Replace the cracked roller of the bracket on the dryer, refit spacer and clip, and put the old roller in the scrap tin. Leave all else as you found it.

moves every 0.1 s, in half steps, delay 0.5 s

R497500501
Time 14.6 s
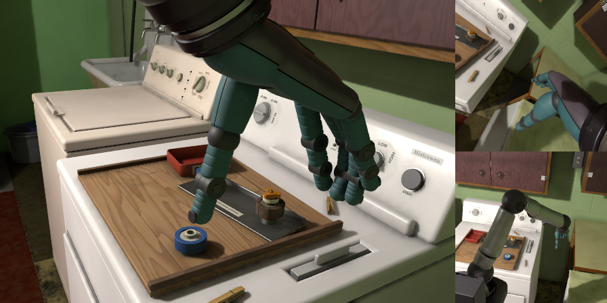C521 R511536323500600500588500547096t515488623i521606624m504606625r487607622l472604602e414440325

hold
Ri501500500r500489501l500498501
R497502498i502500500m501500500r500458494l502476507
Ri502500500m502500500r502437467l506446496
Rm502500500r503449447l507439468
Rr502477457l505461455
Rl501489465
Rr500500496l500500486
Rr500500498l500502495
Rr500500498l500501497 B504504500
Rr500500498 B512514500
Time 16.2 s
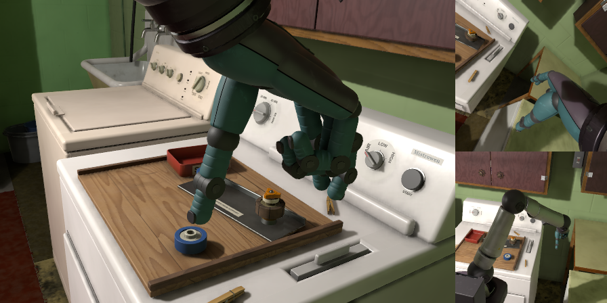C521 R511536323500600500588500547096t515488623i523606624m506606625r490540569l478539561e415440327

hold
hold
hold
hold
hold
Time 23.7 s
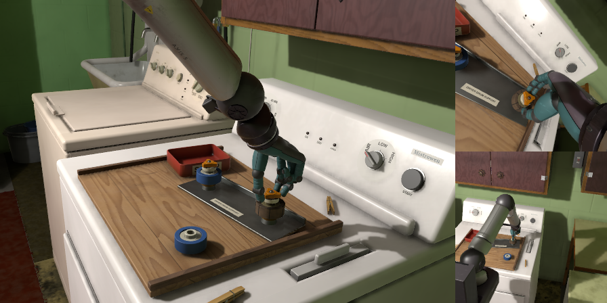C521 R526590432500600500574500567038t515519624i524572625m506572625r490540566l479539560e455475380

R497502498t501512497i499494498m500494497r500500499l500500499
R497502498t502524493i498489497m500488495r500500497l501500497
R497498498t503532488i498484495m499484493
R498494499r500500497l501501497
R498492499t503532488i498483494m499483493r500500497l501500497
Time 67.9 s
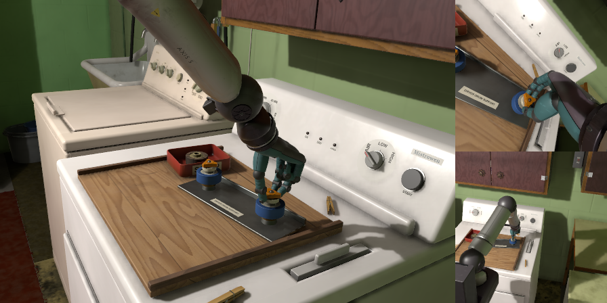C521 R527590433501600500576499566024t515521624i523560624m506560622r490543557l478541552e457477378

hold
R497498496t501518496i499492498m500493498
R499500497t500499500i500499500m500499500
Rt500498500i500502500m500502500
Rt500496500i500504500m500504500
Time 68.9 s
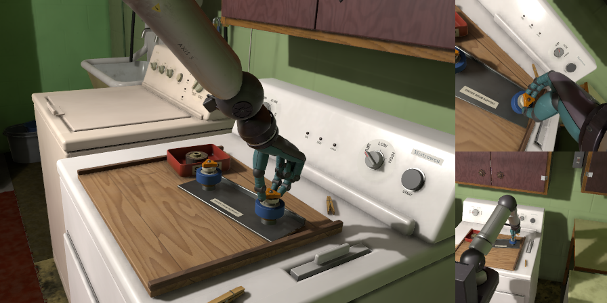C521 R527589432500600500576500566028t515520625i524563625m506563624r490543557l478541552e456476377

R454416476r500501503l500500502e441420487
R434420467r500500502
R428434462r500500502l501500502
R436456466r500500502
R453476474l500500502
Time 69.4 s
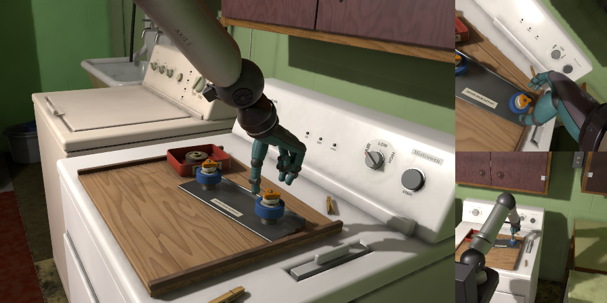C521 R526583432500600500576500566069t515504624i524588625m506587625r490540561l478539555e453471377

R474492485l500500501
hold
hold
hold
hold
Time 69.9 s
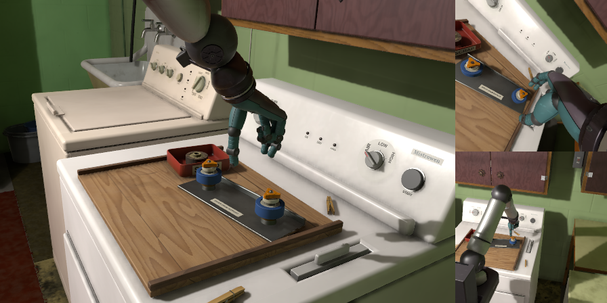C521 R513567426501600500576499565070t515504624i524589625m506589625r490540566l479539558e440454371

hold
hold
hold
hold
hold
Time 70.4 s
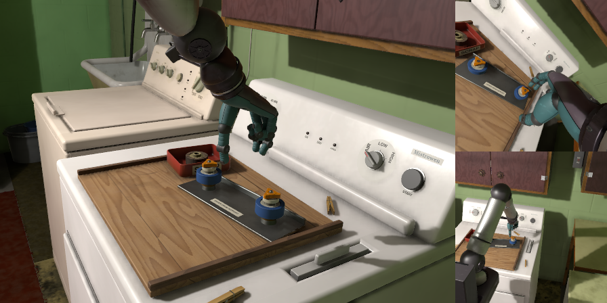C521 R511567425500600500576500566070t515504624i524589625m506589625r490540566l478539559e439453370

hold
hold
hold
hold
hold
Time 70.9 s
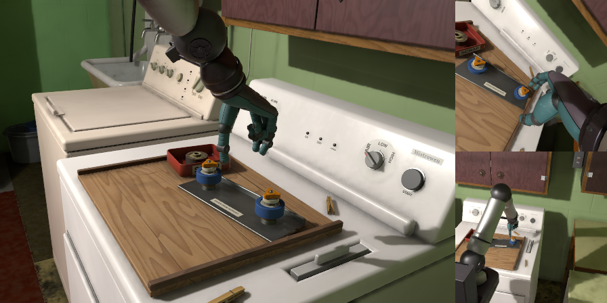C521 R511567425500600500575500566070t515504624i524589625m506589625r490540566l478539559e439453370

done
